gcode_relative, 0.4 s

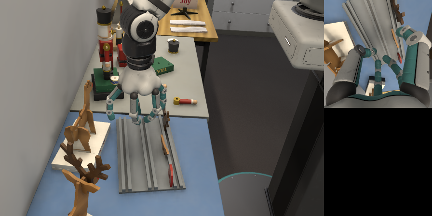R 534 259 131, -3 -2 -100, -44 90 -1, 24, tips 0 -18 146, 70 -23 147, 12 16 147, -12 17 147, -70 -23 147. Base. Camera 454 952 637, 3 -82 -57, -100 -8 6

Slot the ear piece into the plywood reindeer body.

G91 G1 X-27.2 Y-1.2 Z-14.3 A1.1 B-0.8 C31.3 S23.2
